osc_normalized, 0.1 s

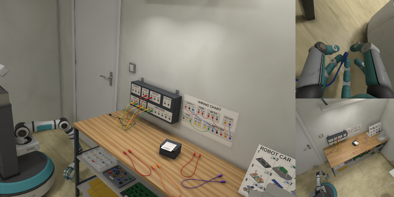R 373 -228 72, -70 -31 -64, -20 95 -24, 40, tips 0 -36 147, 35 -12 146, 21 30 147, 1 11 144, -8 -10 146. Base. Camera -557 -2087 1688, 68 65 -34, 71 -70 9

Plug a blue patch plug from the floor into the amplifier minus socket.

[0.002, -0.001, 0.095, 0.000, 0.000, 0.000, 0.69, 0.000, 0.000, 0.000, 0.000, 0.000, 0.000, 0.000, 0.000, 0.000, 0.000, 0.000, 0.000, 0.000, 0.000, 0.000, 0.000, 0.000, 0.000]
